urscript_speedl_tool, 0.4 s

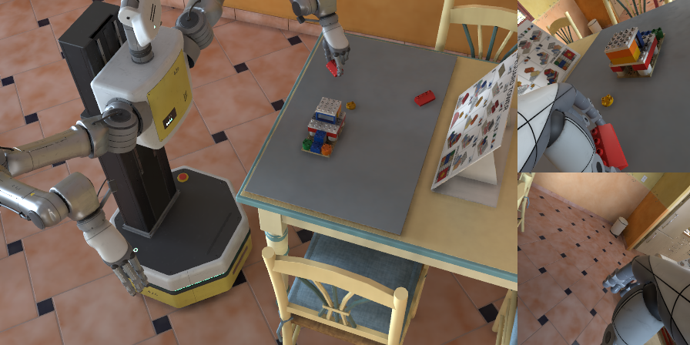R -407 1323 793, 0 100 0, 64 0 -77, 104, tips 9 -10 133, 25 112 135, 7 113 135, -11 113 131. L 148 1529 1680, 0 100 0, -45 0 89, 37, tips 13 -14 134, 17 -87 136, 7 -47 70, -10 -44 62. Base. Camera 1608, -6 78 63, 100 7 0

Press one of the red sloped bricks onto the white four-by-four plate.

speedl(in_tool([0.000, 0.000, 0.000, 0.00, 0.00, 0.00]), a=5) # right
rq_move(0) # right
set_thumb([0.000, 0.000, 0.000]) # right
set_index([0.000, 0.000, 0.000]) # right
set_middle([0.000, 0.000, 0.000]) # right
set_ring([0.000, 0.000, 0.000]) # right
speedl(in_tool([0.008, -0.018, -0.008, 0.00, 0.00, -0.04]), a=5) # left
rq_move(200) # left
set_thumb([0.000, 0.000, 0.000]) # left
set_index([0.000, 0.000, 0.000]) # left
set_middle([0.000, -0.003, -0.002]) # left
set_ring([-0.003, -0.005, -0.003]) # left
set_base([0.000, 0.000, 0.000])
